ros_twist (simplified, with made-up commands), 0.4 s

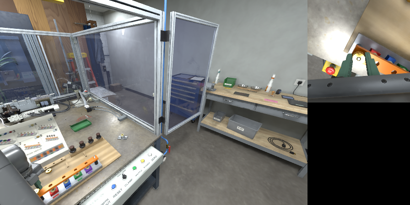R 514 71 105, -1 0 -100, 56 -83 0, 27. Base. Camera -107 -68 707, 61 -67 -42, -74 -67 0

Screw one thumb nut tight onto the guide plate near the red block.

twist: {linear: {x: 0.001, y: -0.001, z: 0.000}, angular: {x: 0.00, y: 0.00, z: -0.16}}
gripper: {position: 0.042}
cmd_vel: {linear: {x: 0.000, y: 0.000}, angular: {z: 0.000}}
